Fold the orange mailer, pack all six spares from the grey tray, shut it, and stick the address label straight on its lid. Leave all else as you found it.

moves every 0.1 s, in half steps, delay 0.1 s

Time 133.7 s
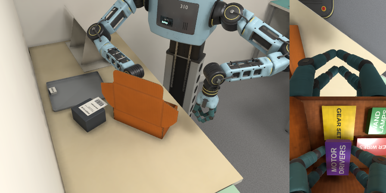C541 R491705463500600500589500454038t519474631i519528631m481527631r481473631e448638525 L566683434500600500587500450000t518504630i519491631m481495630r481508630e640617452

Lm500504498
hold
R499500502 Lm500504499
Rt500508498i500488497m500488497r500511497
R501498502t500503499i500496499m500496499r500504499
R501492504t500499500i500501500m500501500r500499500
R502470506t500497500i500503500m500503500r500497500e491484498
R501440512t500495500i500505500m500505500r500495500
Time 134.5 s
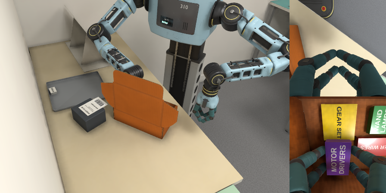C541 R491705463500600500589500454041t519472631i519530631m481529631r481471631e448638525 L566683434500600500587500450000t518504630i519491631m481495631r481508630e640617452

R491402523500502500500t500482500i500517500m500517500r500483500
R473378538500504500500t500480500i500518500m500519500r500481500
R422398559500510500500t500486500i500513500m500514500r500486500
R375434576500516500500
R337472588502522499500
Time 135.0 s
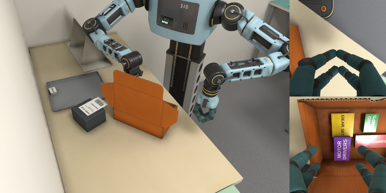C541 R486688469500600499588500452079t519452631i519547631m481547631r481453631e438630533 L566683434500600500587500450000t518504630i519491631m481495631r481508630e640617452

R318492595502524499500
R310502597502524499500
R308504597502524501500
R310504595502524501500
R309506593502526501500
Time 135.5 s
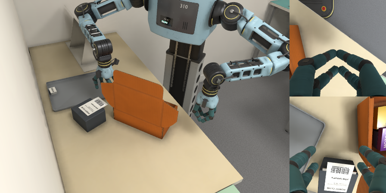C541 R451687486501600499579499439080t519452631i519548631m481548631r481452631e427621561 L566683434500600500587500450000t518504630i519491631m481495631r481508630e640617452

R307510583501526502500
R304516572501528502500e497460561
R300524556501528502500
R298530542501528502500
R302534533501528502500
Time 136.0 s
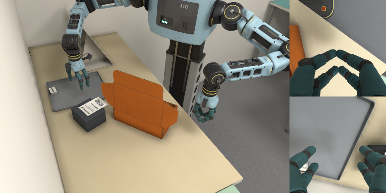C541 R414690500501600500567499426080t519452631i519548631m481548631r481452631e426615573 L566683434500600500587500450000t518504630i519491631m481495631r481508630e640617452

R313534526499528502500
R334530522499526504500
R364524519499522504500
R410516513
R454510508501508504500
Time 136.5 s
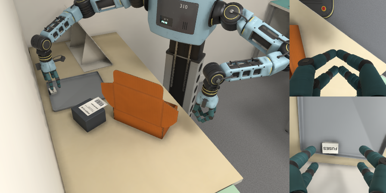C541 R380696505502600499554499416080t519452631i519548631m481548631r481452631e427620561 L566683434500600500587500450000t518504630i519491631m481495631r481508630e640617452

Lm500503498
hold
hold
R502498499
R502502499t500506500i500495500m500495500r500505500 Li500504498
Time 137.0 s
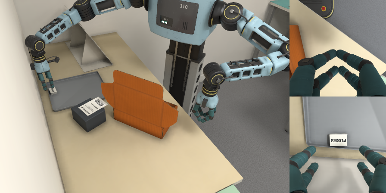C541 R377697505500600500552500414080t519452631i519548631m481548631r481452631e427620559 L566683434500600500587500450000t518504630i519491631m481495630r481508630e640617452

R502520501t500510500i500491500m500490500
R502544501t500505500i500496500m500496500r500505500
R504564501t500505500i500496500m500496500r500505500
R504572501i500496500m500497500r500505500
R502566501t500502500i500497500r500503500
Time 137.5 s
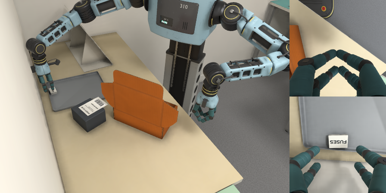C541 R377703505500600500552500414065t519460631i519541631m481541631r481458631e428624556 L566683434500600500587500450000t518504630i519491631m481495630r481508630e640617452

R502554501t500506499i500491499m500490499r500509499
R502534501t500502500i500497500m500497500r500503500
Rt500499500i500501500m500501500r500501500
Ri500503500m500503500r500498500
Rr500498500
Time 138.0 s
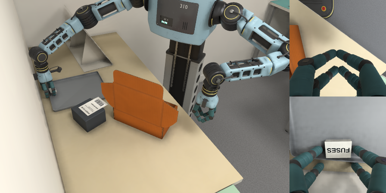C541 R377711505500600500552500414057t519464631i519537631m481537631r481463631e430627552 L566683434500600500587500450000t518504630i519491631m481495630r481508630e640617452

hold
Rt500497500
Rt500505500i500494500m500494500r500506500
R501504502t500512500i500488500m500488500r500512500 Lm500504499
Rm500488500r500512500
Rt500512500i500488500m500488500r500512500
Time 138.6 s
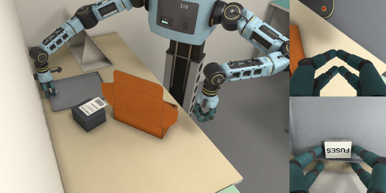C541 R377711505500600500552500414047t519469631i519532631m481531631r481469631e430627552 L566683434500600500587500450000t518504630i519491631m481495630r481508630e640617452

Rt500505500i500495500m500496500r500507500 Li500505498
Rt500503499i500493499m500496499r500504499
Rt500507498i500486497m500491497r500508497
Rt500511497i500482495m500487495r500511496
hold
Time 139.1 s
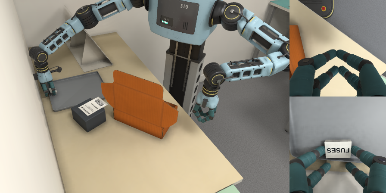C541 R377711505500600500552500414042t519472631i519530631m481520630r481481629e430627552 L566683434500600500587500450000t518504630i519491631m481495631r481508630e640617452

Rt500513497i500480495m500492497r500508497
R501500502m500496499r500505499
R501480502
R503454503
R521418501500496500500e477452556
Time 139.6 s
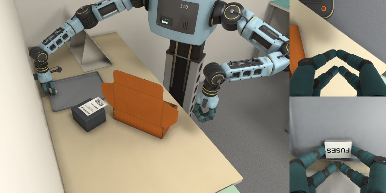C541 R377711505500600500552500414040t519473630i519529631m481510626r481490627e429626554 L566683434500600500587500450000t518504630i519491631m481495631r481508630e640617452

R551396497500490500500e476442576
R599402493500480500500
R643426487500472500500
R674448484499466498500
R687460480501464498500 Lm500503498
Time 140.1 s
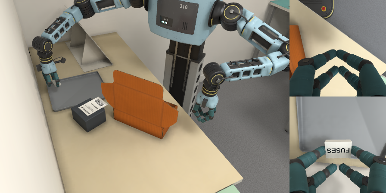C541 R391694503498600499560501420040t519473630i519529631m481510626r481491627e426616570 L566683434500600500587500450000t518504630i519491631m481495631r481508630e640617452

R692466475501464496500
R692470469501466496500
R691478455501472496500
R688484443501476498500
R682488430501482498500e503538417
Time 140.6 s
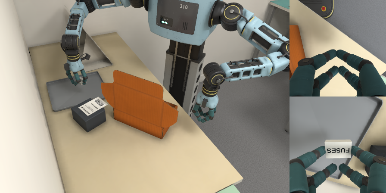C541 R426689497499600500576500435040t519473630i519529631m481510626r481491627e426617570 L566683434500600500587500450000t518504630i519491631m481495630r481508630e640617452

R680492422499484498500
R677492419499486498500
R677494417499486498500
R675494417499488498500
R675494417499488498500
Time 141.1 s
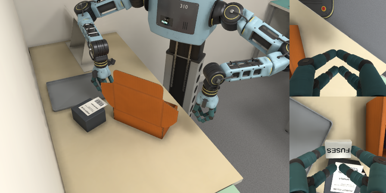C541 R457688483500600500582500442040t519473630i519529631m481510626r481491627e429624553 L566683434500600500587500450000t518504630i519491631m481495630r481508630e640617452

R675494417498488501500
R675494417498488501500e587528358
R675494417498488501500
R671500420498488499500
R650530426498488499500
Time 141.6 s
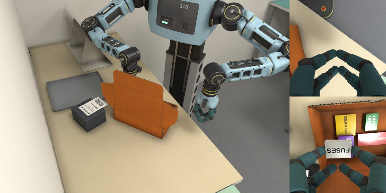C541 R494687465499600501586501450040t519473630i519529631m481510626r481491627e447632521 L566683434500600500587500450000t518504630i519491631m481495630r481508630e640617452

R619564434498490499500
R574592450
R535604468
R508594483 Lm500504499
R496576491
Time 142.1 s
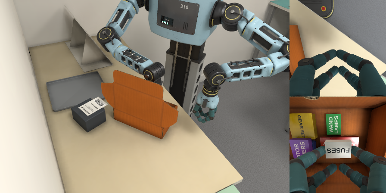C541 R513700453499600501589501454040t519473630i519529631m481510626r481491627e464638511 L566683434500600500587500450000t518504630i519491631m481495630r481508630e640617452

R495548497
hold
R496510501
hold
hold
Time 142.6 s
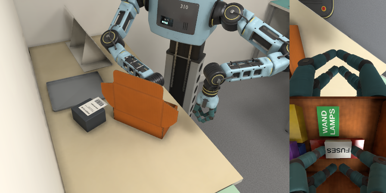C541 R512708452500600500589500454040t519473630i519529631m481510626r481491627e465639512 L566683434500600500587500450000t518504630i519491631m481495631r481508630e640617452

hold
Rt500509498i500485497 L496486499509492502500m500503498
Rt500503499i500495499 L492472494520482505500t500504500i500500499m500498499r500501499
Rt500499500i500501500m500501500r500499500 L487456489531472508500t500513501i500492500m500488500r500510500
Rt500497500i500503500m500503500r500497500 L482444488538464513500t500518501i500487501m500482501r500515501
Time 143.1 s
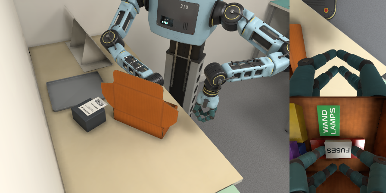C541 R512708452500600500589500454042t519472630i519530631m481510626r481491627e465640512 L566681434499600506589504455000t518506630i519491630m481494630r481509630e639617452

R501496502t500495500i500505500m500506501r500494501 L479436485545458515500i500488501
R501488502t500484500i500516500m500525504r500474504 L479432485548454517500
R501458504t500487500i500516500m500526504r500474504 L479430483552452516500t500502500m500497500r500503500
R497422505t500494500i500507500m500522503r500478503 L479428485552452516500
R489382513498494499500i500499500m500512501r500488501e458458497 L479428485552452516500
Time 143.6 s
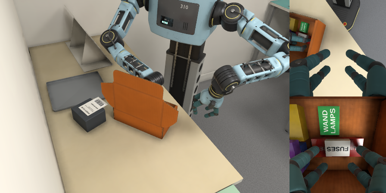C541 R512703452500600500589500454071t519457631i519545631m481534630r481466631e464638511 L561668430482592535597523490029t518522631i519478631m481477631r481523631e637616450

R473362524493484498500r500494500 L479430485552454516500r500499500
R439372551484462494500m500503500 L481430484552452516500t500499500i500501500m500501500
R407398580475442492500m500502500r500498500 L479430485552452516500
R380426602468426490500 L478434487552452516500
R367444615464418489500 L473438491552452516500
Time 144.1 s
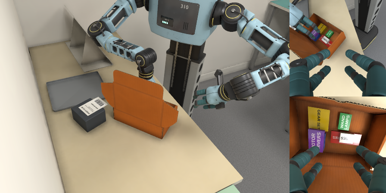C541 R501682461505599488597492478067t519459631i519542631m481540631r481460631e444630523 L557654427459573555591529529027t518522631i519479631m481478631r481522631e636616449

R362452621462414489500 L465446493552452516500
R361456619462412489500 L459452494552452516500
R361454610460408490500 L450464497552452516500
R361450592460406490500 L438474502552452516500
R362438548458406488500 L431484504550454516500
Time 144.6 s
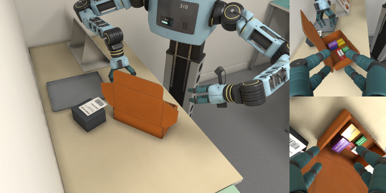C541 R477674480523594473594486532067t519459631i519541631m481541631r481459631e427621557 L550645426437551559575523562027t518521631i519479631m481478631r481522631e637617450

R368428499458408488500 L425492507547456515500
R386424449460416488500 L429498506543460514500
R405426419464426489500 L436502506538464511500e500516506
R430438415471440491500 L444502506532470510500e499512504
R448448427478454493500 L456502507525476508500
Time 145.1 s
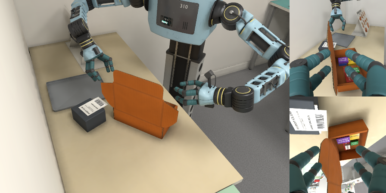C541 R454660475548583471557495582067t519459631i519541631m481541631r481459631e425613568 L534643427417526550553505585027t518521631i519479631m481478631r481522631e636621451

R469466454484470496500 L471502508516484506500
hold
R496492493
hold
hold
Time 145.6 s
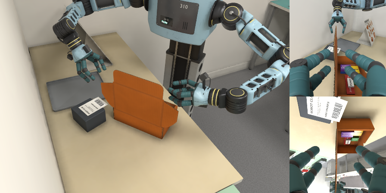C541 R450655469554580473545500589067t519459631i519541631m481541631r481459631e426615561 L531643427413521545546500589027t518521631i519479631m481478631r481522631e637622451

hold
Rt500507500i500494500m500494500r500506500 L491502504t500495500i500506500m500506500r500495500
R502500501500502500500t500513500i500488500m500488500r500512500 L480504509
Rt500512500i500488500m500488500r500512500 L464508520t500495500i500506500m500506500r500495500
Rt500512500i500488500m500488500r500512500 L449510528t500495500i500506500m500506500r500495500
Rt500507500i500492500 L444512531t500495500i500506500m500506500r500495500
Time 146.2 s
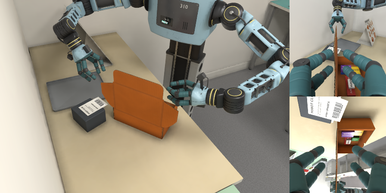C541 R450655469554580472546500589044t519471631i519531631m481530631r481470631e426615561 L527644429413521545546500589016t518516631i519485631m481484631r481517631e634624451

Rt500507499i500489498m500489498r500511498 L446512531t500495500i500506500m500506500r500495500
Rt500504500i500495500m500496500r500505500 L457510526t500495500i500506500m500506500r500495500
Rt500507498i500488496m500489497r500512496 L468506521t500495500i500499500m500506500r500495500
Rt500516494i500475490m500476491r500524490 Lt500495500i500498500m500506500r500495500
Rt500503500i500493499m500494499r500506499 L492500508t500499500m500501500r500495500
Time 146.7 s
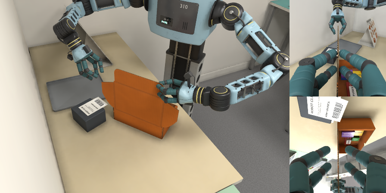C541 R450656469554580472546500589019t519482629i519517629m481517629r481483629e426615561 L518646433413521545546500589003t518509631i519490631m481492632r481510631e630628449

Rt500494503i500508503m500508503r500491503 Lr500495500
Lt500490495i500515493m500517491r500487493
Lt500481490i500529484m500530482r500475484
Lt500476485i500536475m500539471r500466474
Li500533476
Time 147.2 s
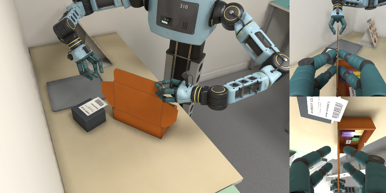C541 R450656469554580472546500589023t519480631i519519630m481519631r481480630e426615561 L517646434413521545546500589000t518506630i519493630m481493632r481506631e630628449

hold
Li500532477
hold
R503498503
Re498492501
hold
R502498501
hold
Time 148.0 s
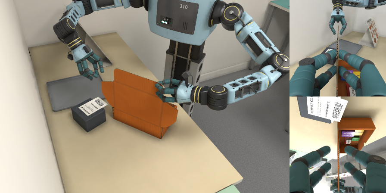C541 R450655469553580472546500589025t519479631i519520631m481521631r481479631e425614561 L517646434413521545546500589000t518506630i519493630m481493631r481506630e630628449

hold
hold
L505500513489500505500
L513500526476500512500
L525504547455500524500
L533510564436500533500e560480540
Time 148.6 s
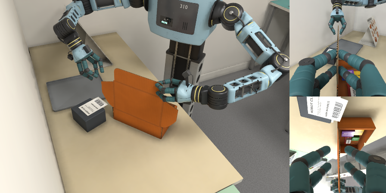C541 R450655469554580472546500589025t519479631i519520631m481521631r481479631e425614561 L518646435413521544546508588000t518506630i519493630m481494631r481506630e633627451

L534516568420500542500
L531520562409502546500e553500552
L525524547403502550500e539532562
L517528533402502550500e523562571
L511532520400500553500t500479487i500534476m500535473e508584579
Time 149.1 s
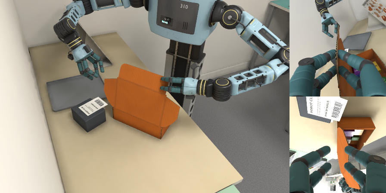C541 R451655469554580472546500589025t519479631i519520631m481521631r481479631e425614561 L523649446408517535538557573000t518505629i519492630m481495631r481507631e642626459

L507536513398500553500
L504540507398498551500
L503542503398498551500
L500542500402498550500e458586571
L499542496405498549500i500534475r500465473e450578563
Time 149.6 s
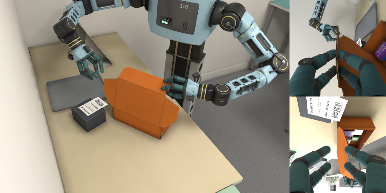C541 R451655469554580472546500589025t519479631i519520631m481521631r481479631e425614561 L525655448404504528510598520000t519505629i519492630m481495631r481507631e641643474

L498538494414498543500e449564549
L498532494429498537500e453550535
L499522496450498523500e466532521
L499512498472498513500e482518511
hold
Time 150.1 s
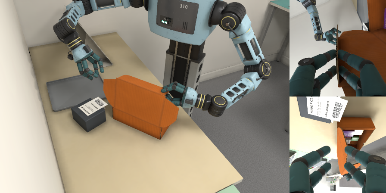C541 R450655469554580472546500589025t519479631i519520631m481521631r481479631e425614561 L524661448405491529481592465000t518505630i519492630m481495631r481507631e632655483

hold
hold
hold
L499492498520498489500t500484491i500527483m500529481r500472481
L499482496542498479500t500494497i500510495m500511495r500490495
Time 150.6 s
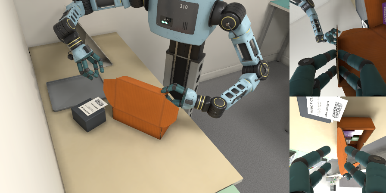C541 R450655469554580472546500589025t519479631i519520631m481521631r481479631e425614561 L524661447405491529480591463000t518505630i519492630m481494631r481507631e632655483

L498470492569498463500t500501500i500499500m500499500r500501500
L496460491589500454500t500503500i500497500m500497500r500503500e542436439
L496454485602500447500t500505500i500496500m500496499r500505500e541420421
L498454478608500445500t500514501i500487500m500485499r500514500e536410414
L511456472598498448500i500486500m500485499r500511500
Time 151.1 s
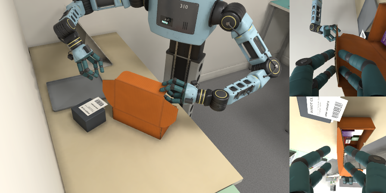C541 R450655469554580472546500589025t519479631i519520631m481521631r481479631e425614561 L523655445404504528509598517011t518512630i519485631m481487632r481513631e639644472

L529460468583500456500i500487500m500491500
L564466461552504468500i500495500e530434472
L589472454520512482500i500503500e524466498
L583484456476526496500m500501500e498504501
L560496460440542507500e469526483
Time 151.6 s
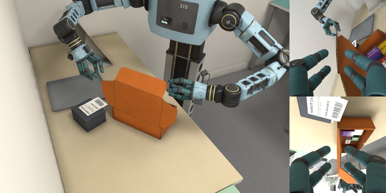C541 R451655469554580472546500589025t519479631i519520631m481521631r481479631e425614561 L534649437407514535530584546028t518521631i519477631m481478631r481521631e644633466

L535504466415554514500
L519508468403560517500
L511510472399562518500
L510508475397562518500
L510508475397562518500
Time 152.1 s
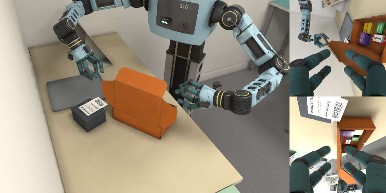C541 R450655469553580472546500589025t519479631i519520631m481521631r481479631e425614561 L539650431420530552527595487026t518521631i519479631m481479631r481521631e636637461

L510506477399562518500
L510508475399562516500e465484462
L509508477399562516500
L510508477399562516500
L510506477399562518500
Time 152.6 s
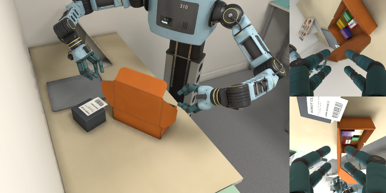C541 R450655469553580472546500589025t519479631i519520631m481521631r481479631e425614561 L541653426438560551493560420026t518521631i519479631m481479631r481521631e627635452

L511506479403558517500
L510506481411554517500
L509506485425546513500
L508504490438536510500
L507502494460524506500
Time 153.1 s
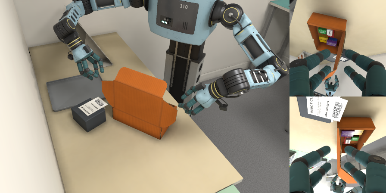C541 R450655469554580472546500589025t519479631i519520631m481521631r481479631e425614561 L543655422446578531459507409026t518521631i519479631m481479631r481521631e629633452

L503500497
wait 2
L501500502
hold
R503500503t500506500i500496500m500495500r500504500 L499502502t500495500i500504500m500506500r500496500
R509510510495504503500 L486510504497504503500
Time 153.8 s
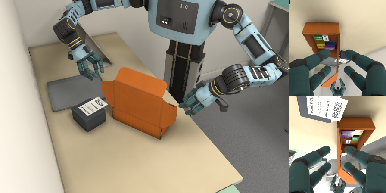C541 R450655469554580472546500589025t519479631i519520631m481521631r481479631e425614561 L543655421446580527453498412026t518520631i519479631m481479631r481521631e630633452

R514522515491506504500t500506499i500496500 L470522506495506503500i500504500m500506500r500496500
R525538510491506504500t500506499i500496500m500495500r500504500 L460536513493506504500t500495500i500504500m500506499r500496500
R531548500493504504500t500505500i500496500m500495500r500504500 L457548519i500504500m500506499r500496500
R536554488t500504500i500496500r500504500 L460554523t500495500i500504500m500505500r500496500
R537554482t500504500i500496500m500495500r500504500 L464554520t500495500i500504500m500504500r500496500
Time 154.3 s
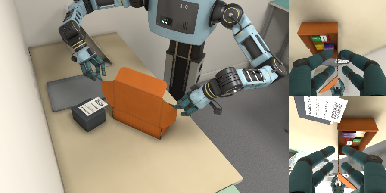C541 R453660470551580468549504587010t519488631i519515631m481514631r481484631e425614564 L538660422446580526451495413013t518513631i519485631m481487631r481515631e627635452

R532546481t500505500i500496500m500495500r500504500 L469546516500500500500t500495500i500504500m500504500r500496500
R525536485502500499500i500496500m500495500r500504500 L476536512t500495500i500504500m500505500r500496500
R514522490t500502500i500496500m500495500r500504500 L484522508502500499500t500495500i500504500m500505500r500496500
R507512494t500499500i500498500m500501500r500504500 L491512504t500501500i500504500m500499500r500496500
R503506497502500499500i500501500m500501500r500504500 Li500499500r500495500
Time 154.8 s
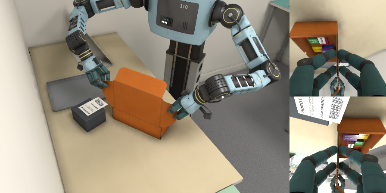C541 R459669466551580468549504587000t519493631i519510631m481508631r481490631e426619560 L532669425446580527451496413000t518507631i519490631m481493632r481509631e624640453

Rt500506498i500493497m500492497r500506498 Lt500494497i500507497m500509496r500493497
R502500499t500516493i500478489m500477488r500520489 Lt500483492i500521488m500524487r500480488
Rt500523486i500467478m500466476r500530478 Lt500476486i500533478m500535476r500469478
Rt500524484i500465475m500465473r500533475 Lt500476485i500535475m500537473r500467475
Rt500523485m500465474r500532476 Lm500536473
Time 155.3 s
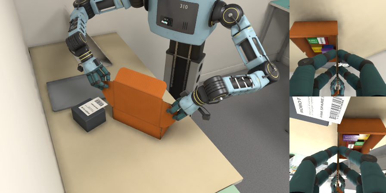C541 R459669466551580468549504587000t519495630i519508630m481506631r481494630e426619560 L532669425446580527451496413000t519505630i519492630m481494631r481506630e623640453

B499501500
Ri500466475 B493505501
B485511502
L507498502500500500500 B480515503
B484512502
